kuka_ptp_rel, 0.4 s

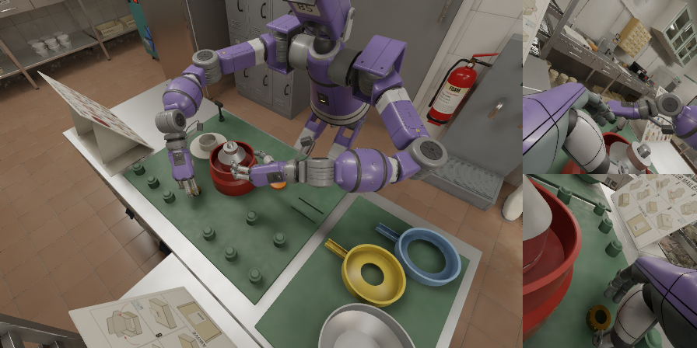R joints 119 29 -95 60 110 -51 -30, 671 -102 910, 0 0 -100, 58 81 0, 50, tips 15 14 124, 24 79 126, 6 79 125, -10 40 66. L joints 95 55 -66 102 124 -28 31, 554 50 1044, -20 -94 -29, -98 21 0, 63, tips 15 -8 124, 24 -85 125, 7 -85 125, -10 -40 66. Torso joints 378. Base. Camera 892 434 1585, -46 -44 -77, -66 75 -4

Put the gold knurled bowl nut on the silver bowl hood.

R: PTP_REL {A1 -1.45, A2 -0.33, A3 0.15, A4 -0.47, A5 -0.46, A6 1.02, A7 -0.51}
R: GRIP(50.0)
L: GRIP(62.2)
